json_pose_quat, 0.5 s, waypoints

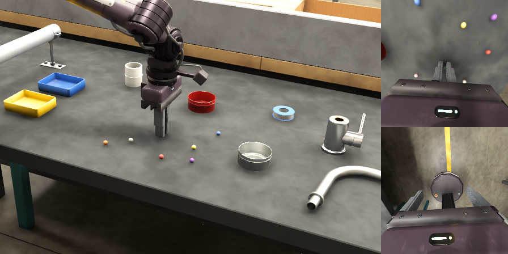R 375 11 165, 0 0 -100, 0 -100 0, 110. L 451 577 13, 0 1 -100, 0 -100 -1, 8. Camera 874 -341 564, -32 82 -47, 92 38 5
{"right": {"position": [0.375, 0.011, 0.165], "rotation": [0.001, 1.000, 0.000, -0.001], "gripper": 0.110}, "left": {"position": [0.451, 0.577, 0.013], "rotation": [0.004, -1.000, 0.000, -0.001], "gripper": 0.008}}

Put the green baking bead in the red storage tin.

{"right": {"position": [0.376, 0.011, 0.164], "rotation": [0.001, 1.000, 0.000, 0.000]}, "left": {"position": [0.449, 0.581, 0.064], "rotation": [0.004, -0.998, -0.051, -0.034], "gripper": 0.006}}
